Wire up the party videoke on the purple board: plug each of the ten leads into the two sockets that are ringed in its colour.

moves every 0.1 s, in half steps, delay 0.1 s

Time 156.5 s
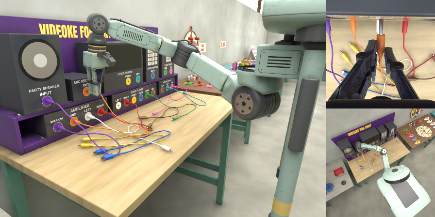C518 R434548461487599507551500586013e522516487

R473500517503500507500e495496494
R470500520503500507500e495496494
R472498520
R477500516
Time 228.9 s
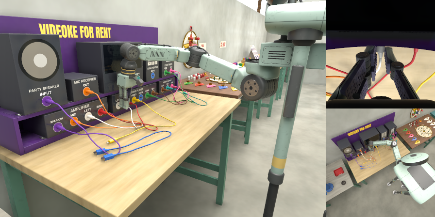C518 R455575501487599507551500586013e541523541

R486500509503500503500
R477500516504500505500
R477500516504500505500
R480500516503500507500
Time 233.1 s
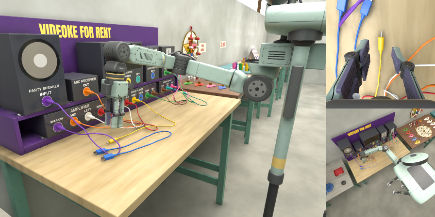C518 R454571435490599487420500560038e518528510

hold
hold
hold
R503524507500502500492
R507548512500504500500
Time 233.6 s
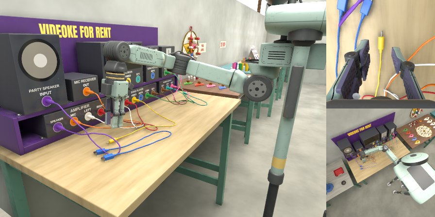C518 R454571435490599487420500560038e518529511

R509560514500504500500
R507558512e505522519
R505546506500502500500e504520515
R501532502e502518509
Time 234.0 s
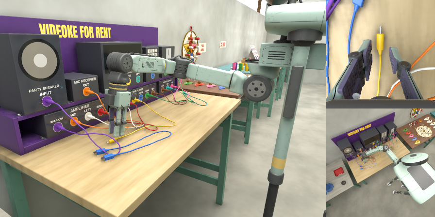C518 R456584438490599488422500562030e519535515

R500516500e500510503
Re500500500
hold
hold
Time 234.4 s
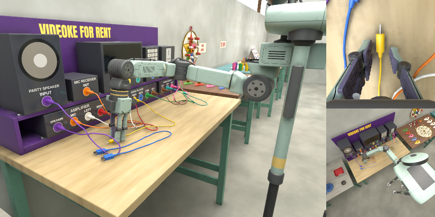C518 R456586438490599488422500563030e519535515

R500502500500500500470
hold
R500502500
hold
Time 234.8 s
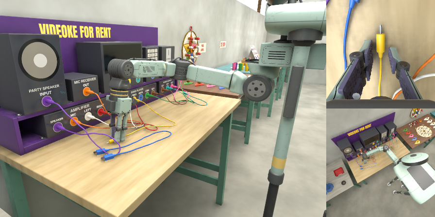C518 R456586438490599488422500563020e519536515

hold
hold
hold
hold
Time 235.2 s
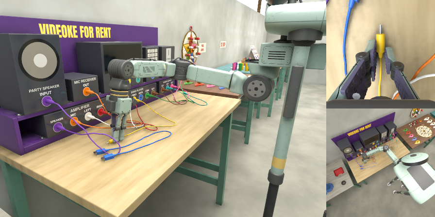C518 R456587438490599488422500563013e519536515

R501494502
R503466507
R504432515
R507410528500508500500e514454511
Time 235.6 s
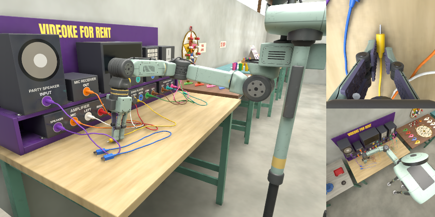C518 R457582439490599488422500563013e519533516

R510402541500520500500e522444518
R514408553500530500500e529448526
R516412561499540498500e534448529
R517422566500546497500
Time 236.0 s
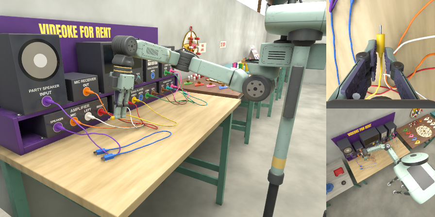C518 R459564447488599489431499572013e524524520

R518430573502550499500
R520440579502554499500
R523448585500558500500
R524458589500560500500e553464540
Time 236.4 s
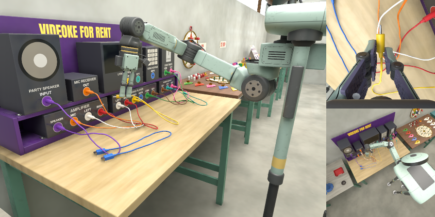C518 R463547464485599495467500594013e535513530

R522466590500558500500e554466538
R523476595500558497500e553474537
R523486598500558497500e553484537
R522498600500558500500e552488535
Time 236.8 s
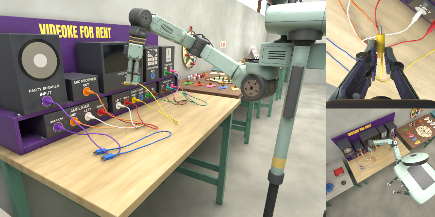C518 R468541481484599500504500600013e544508536

R520504600500554500500e552492535
R514516600502546499500e546500532
R507526597502540499500e538508528
R493532578500524500500e522516521
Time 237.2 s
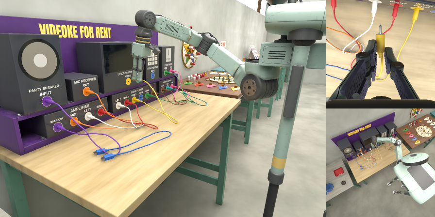C518 R472542503486599507543500590013e555507544

R484532557
R487520529
hold
R500500500
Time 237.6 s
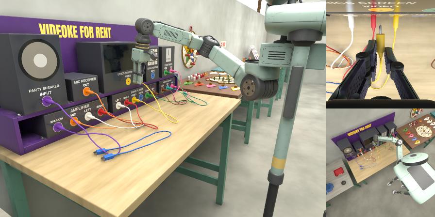C518 R470548516487599508552500585013e558511547

hold
hold
hold
R489500506499502498500
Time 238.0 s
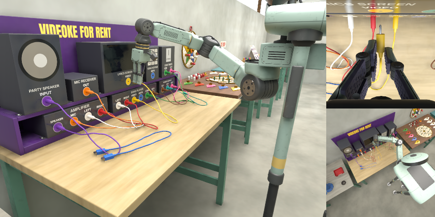C518 R470548516487599508552500585013e558511547

R479500512
R479502512
R485500507
R489498506
